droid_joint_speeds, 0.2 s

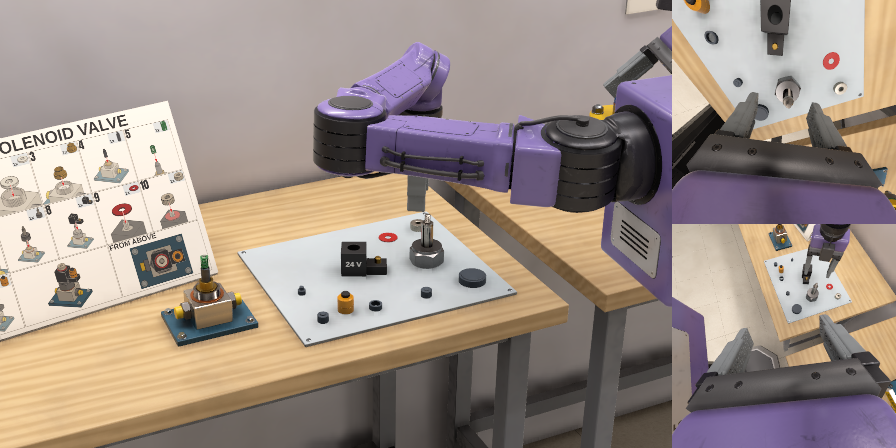R joints 133 51 77 144 97 42 -1, 305 28 1173, 19 72 -67, 98 -13 14, 94. L joints 94 61 82 105 58 103 75, 497 280 980, 0 1 -100, 90 -44 0, 69. Torso joints 793. Base. Camera -1035 912 1782, 85 -27 -46, -31 -95 -2

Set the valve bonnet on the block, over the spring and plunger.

[0.00, 0.00, 0.00, 0.00, 0.00, 0.00, 0.00, 0.00, -0.11, -0.12, -0.01, -0.06, 0.02, -0.11, 0.15, 0.26, 0.000, 0.000, 0.000, 0.00]
